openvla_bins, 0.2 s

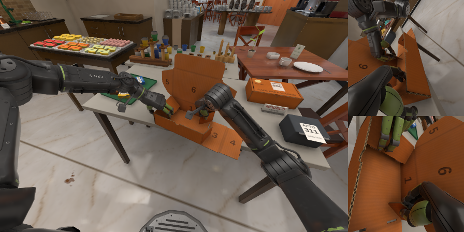R 146 3 607, 34 61 72, -40 -60 69, 0, tips 16 41 123, 23 53 125, 6 51 123, -10 43 56, -22 42 50. L -65 -10 630, 16 50 85, -97 -10 24, 68, tips 15 -10 124, 25 -92 125, 7 -95 125, -10 -40 66, -21 -39 59. Base. Head 6 45. Camera 1283, 0 -71 -71

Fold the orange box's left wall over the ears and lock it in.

128 128 128 128 128 128 0 125 104 141 131 141 134 129 138 133 128 128 128 128 128 128 130 123 133 141 141 144 169 128 127 128 128 128 128 128 128 128 128 128 128 128 128 128 128 128 128 128 128
